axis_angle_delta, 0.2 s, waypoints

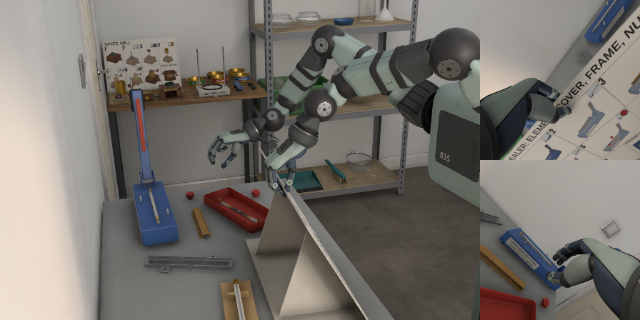R 541 -501 160, 50 -2 -87, 87 -6 50, 23, tips 12 22 105, 20 57 105, 6 57 105, -8 34 55. L 510 -90 248, -12 1 -99, -98 15 12, 0, tips 13 -31 104, 19 -42 105, 3 -43 104, -12 -43 103. Base. Camera 928 917 755, -28 -88 -37, -95 32 -4

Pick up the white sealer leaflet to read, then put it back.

right position: 0.0 0.0 0.0; rotation: 0.99 -0.10 0.08 0.2; gripper: 2.3; thumb: 0.0 0.0 0.0; index: 0.0 0.0 0.0; middle: 0.0 0.0 0.0; ring: 0.0 0.0 0.0
left position: -0.9 0.1 0.4; rotation: 0.70 0.72 -0.02 0.1; thumb: 0.3 -2.7 -1.3; index: -0.3 1.6 -0.8; middle: 0.1 0.4 -0.2; ring: 0.2 0.5 -0.2
base: 0.0 0.0 0.0
